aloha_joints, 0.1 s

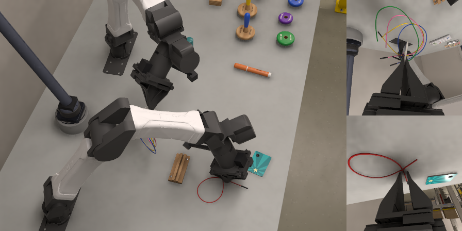R joints 27 37 81 43 106 37, 490 -103 14, 41 -9 -91, 22 97 0, 13. L joints 44 10 86 70 45 -95, 266 -22 181, -37 -63 -68, 65 -70 29, 2. Camera 544 -771 1278, -16 55 -82, 97 23 -4
[0.762, 0.172, 1.507, 1.224, 0.778, -1.650, 0.03, 0.473, 0.639, 1.416, 0.742, 1.845, 0.649, 0.17]

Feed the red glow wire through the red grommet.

[0.762, 0.172, 1.507, 1.224, 0.778, -1.650, 0.00, 0.474, 0.639, 1.415, 0.743, 1.848, 0.649, 0.13]
